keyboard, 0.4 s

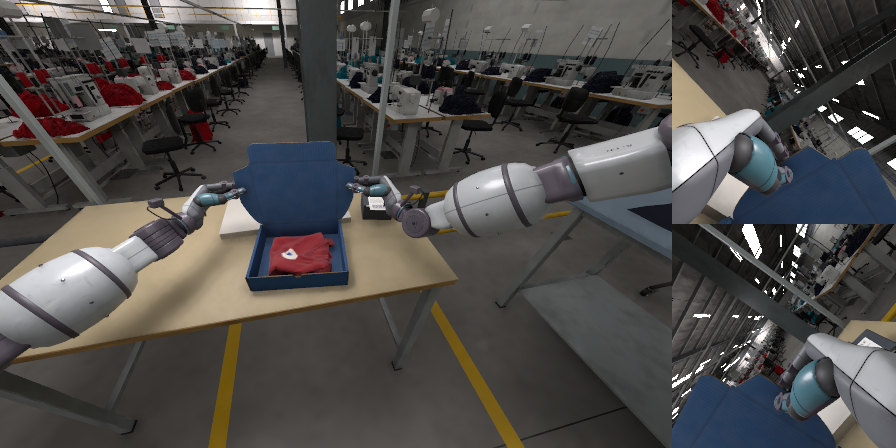R 55 362 649, -96 0 29, 29 -1 96, 0, tips 21 44 153, 29 63 155, 5 63 155. L -304 365 614, 88 1 47, 47 0 -88, 0, tips 22 -49 152, 29 -68 154, 6 -68 154. Base. Camera 575, 0 63 77, 100 0 0

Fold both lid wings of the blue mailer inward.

R> a1 w4 e2 L> d2 s9 q5 thumb -1 1 1
